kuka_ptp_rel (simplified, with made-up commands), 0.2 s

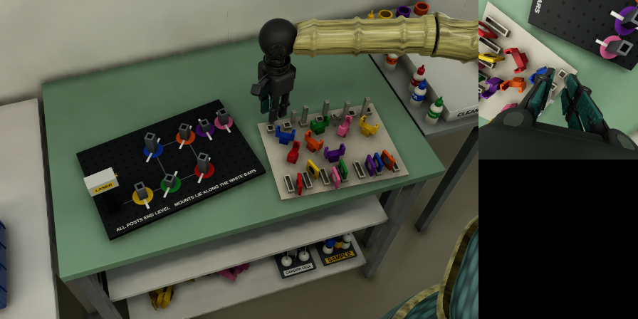R joints 112 36 74 96 108 86 -37, 769 -119 911, -1 0 -100, 100 6 -1, 24. Torso joints 459. Camera 82 354 1849, 51 -27 -81, -49 -87 -1

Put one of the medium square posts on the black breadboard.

PTP_REL {A1 -0.40, A2 0.68, A3 -1.00, A4 -1.86, A5 -0.73, A6 -0.49, A7 1.02}
